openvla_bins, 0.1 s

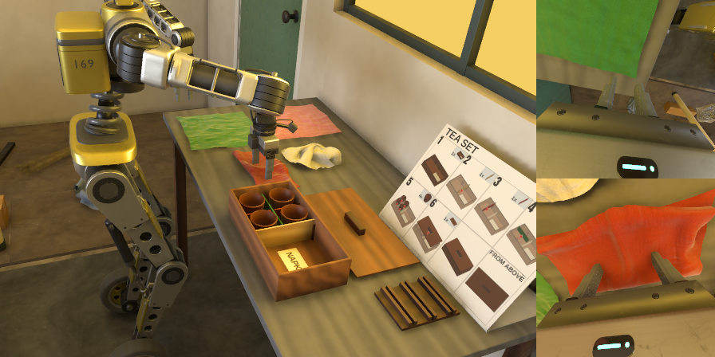R -19 -34 1527, -6 84 54, 41 51 -75, 85. L -292 -284 1750, -6 84 53, -93 14 -34, 32. Base. Camera 803, 7 -84 -53

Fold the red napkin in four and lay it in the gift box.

128 128 128 128 128 128 188 128 128 128 128 128 128 73 128 128 128
